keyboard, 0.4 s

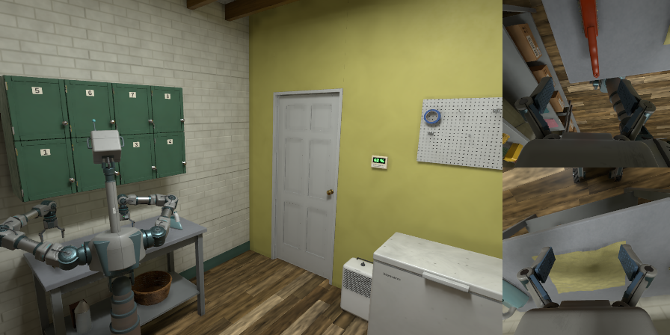R -862 793 1871, 0 100 -1, -82 0 -58, 96. L -1243 783 1706, 0 100 -1, 81 0 58, 96. Base. Camera 1000, 0 19 98, 100 0 0

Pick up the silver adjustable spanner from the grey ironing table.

R> d1 s1 L> s1 B 14 -15 0.0
